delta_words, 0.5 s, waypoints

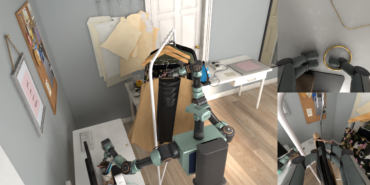R 163 836 1551, -84 41 36, 39 -1 92, 0, tips 0 -7 144, 12 8 147, -12 3 144. L -409 1544 1323, 0 100 0, 91 0 42, 22, tips 0 20 129, 12 -19 131, -12 -19 131. Camera 1545, -5 53 84, 99 10 0

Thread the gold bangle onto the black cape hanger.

R right 1 up 1 near 1 tipaway 0t500518490i500484492m500482489 L down 2 tipaway 0t500500500i500501500m500501500
